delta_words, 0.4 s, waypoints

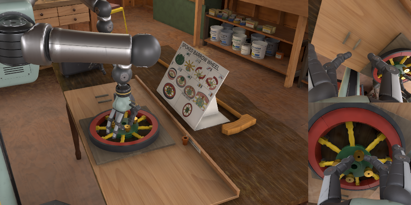R -119 749 1125, 2 100 -1, -70 1 -72, 19, tips 0 -21 145, 23 83 143, 0 16 146, -23 77 145. L -226 663 1456, 0 100 -1, 81 -1 -59, 40, tips 0 29 145, 23 -103 129, 0 -28 146, -23 -103 129. Base. Camera 1587, 0 49 87, 100 0 0

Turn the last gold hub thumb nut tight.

R left 1 near 1 cw 9 close 16t500526488i500501499m500465480r500501500 L right 0 tipaway 0 open 1t500500500i500500500m500500500r500500500 B500500500
